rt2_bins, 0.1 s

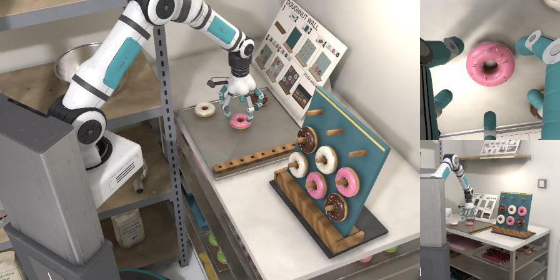R 632 -144 77, 0 0 -100, 98 -22 0, 99, tips 0 -58 147, 54 -18 147, 34 47 147, -34 46 147, -55 -18 147. Base. Camera -563 -835 1146, 62 43 -66, 54 -84 -3

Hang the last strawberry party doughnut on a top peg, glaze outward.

0 128 128 124 129 128 128 96 128 130 128 127 128 128 127 127 128 129 127 128 129 128 128 128 128 128
